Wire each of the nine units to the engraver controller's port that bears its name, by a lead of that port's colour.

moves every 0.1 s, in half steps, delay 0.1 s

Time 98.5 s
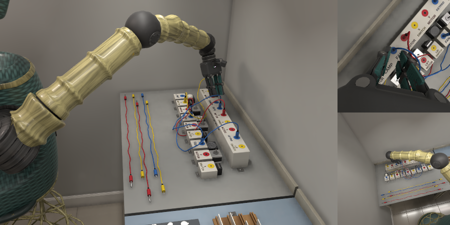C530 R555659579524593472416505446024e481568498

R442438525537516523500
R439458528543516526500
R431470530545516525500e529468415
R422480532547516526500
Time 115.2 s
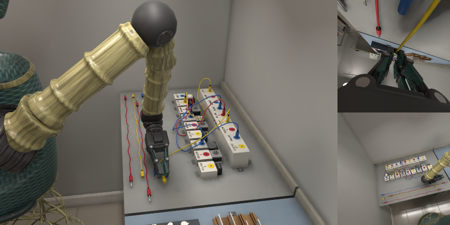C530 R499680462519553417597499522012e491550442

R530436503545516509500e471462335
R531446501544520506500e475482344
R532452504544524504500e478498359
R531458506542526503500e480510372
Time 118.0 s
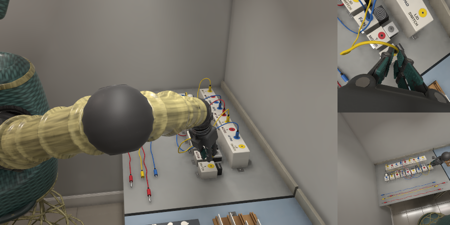C530 R539676476525592531575502434012e482569360

R497530501e513516501
R499522502
R499516502
R500514500
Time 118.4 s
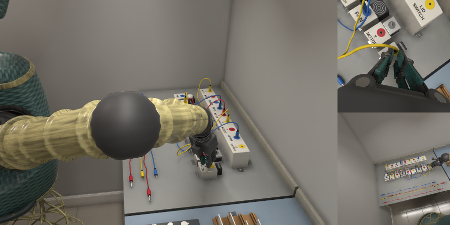C530 R538682477524592532575503434012e484571361

R498518499
R497524501
R499526502
R497528501
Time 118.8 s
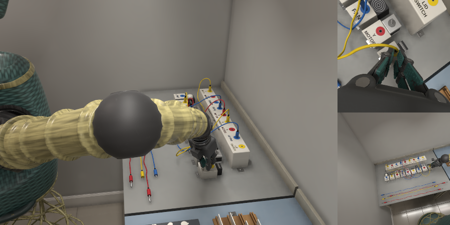C530 R538685476525591533575503434012e485572362

hold
R498518499
hold
hold
R497508501
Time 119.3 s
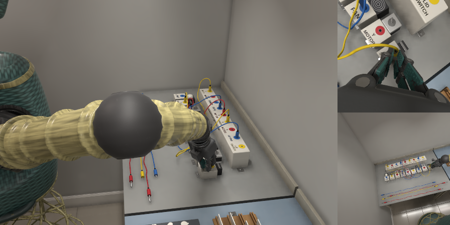C530 R538685476526591533575503434012e485572361

R497498501e502502501
R499496502
hold
hold
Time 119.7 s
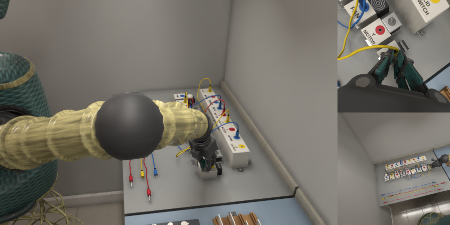C530 R538685476524592532575503434012e485572362

R499498502500500500512
hold
hold
hold
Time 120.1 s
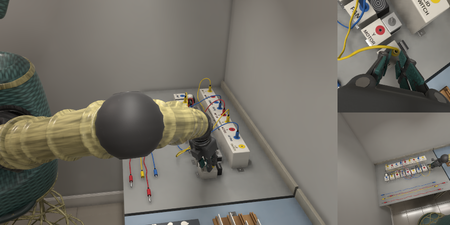C530 R538685476524592531575503434024e485572362

R498490499
R497476501
R495450502
R490420501e469482478
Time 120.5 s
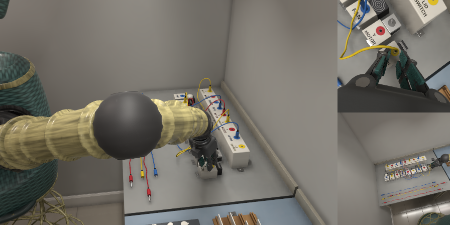C530 R538680476524592532575503434024e483570360

R483406502492492507500e471476486
R476414503480482516500e488470514
R474432506469474522500e504464541
R472450505463472525500e517460564
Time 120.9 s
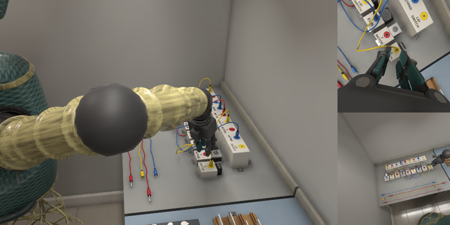C530 R534663476515596524580502440024e479564362

R469462506461472524500e521456578
R467470507461472522500e522456588
R463478509457472520500e520456596
R460484510456470517500
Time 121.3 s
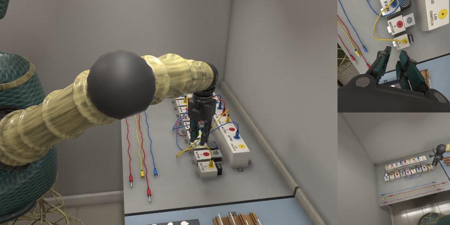C530 R527655477497600497591502458024e483555379

R457490511457470515500
R452494512456472514500
R449502513455472511500
R447508514455472507500e508474614
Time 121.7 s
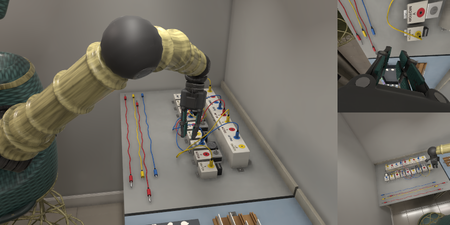C530 R516653479491591460598501481024e485546402

R445514513456472505526
R446522511456472505500
R447530514455474503500
R446538516454476500500e501502642
